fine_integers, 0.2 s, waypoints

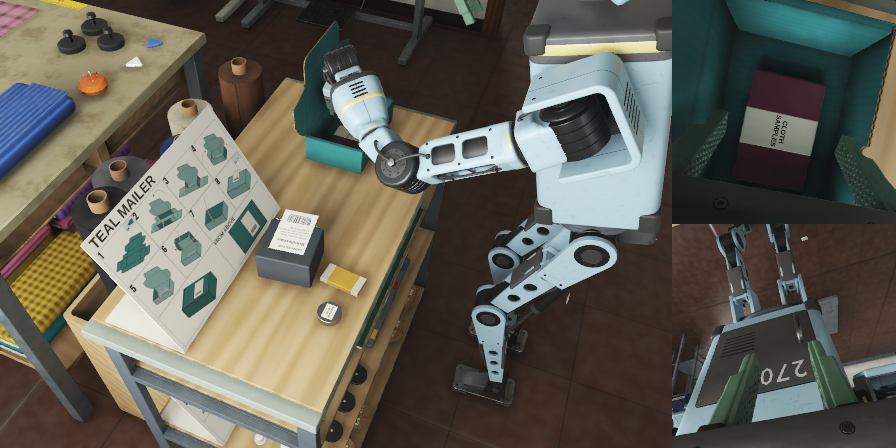R 290 -93 1197, -55 3 -84, -7 -100 1, 43. L 535 -3 907, 0 -34 -94, -100 2 -1, 96. Base. Camera 100 1165 1895, 25 -61 -75, -93 -38 0
29044,-9338,119678,-29996,1040,8937,4338,53468,-294,90702,20102,-20577,3584,9634,0,0,0

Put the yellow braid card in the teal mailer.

29054,-9339,119665,-29998,1042,8938,4338,51751,2001,93920,21183,-19702,3355,9475,-11,9,1
